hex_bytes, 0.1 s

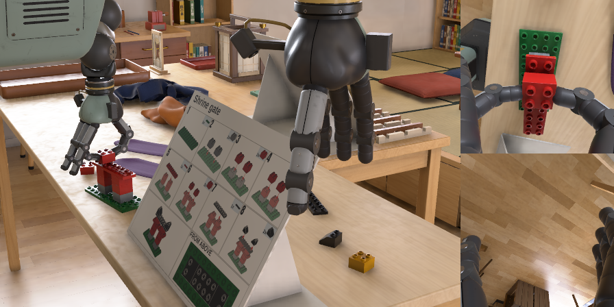R 88 221 602, 1 100 0, 42 0 91, 126, tips 0 -75 145, 23 74 147, 0 74 147, -23 74 147. L -274 474 1359, 0 100 -1, 77 0 64, 26, tips 0 23 128, 23 -83 144, 0 -20 130, -23 -86 142. Base. Camera 1336, 0 32 95, 100 1 0

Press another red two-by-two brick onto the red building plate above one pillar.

8008008008008008000008008008008008008008008008008008008008037FB80F800800800EA5800800800800800800800800800800800800800800800
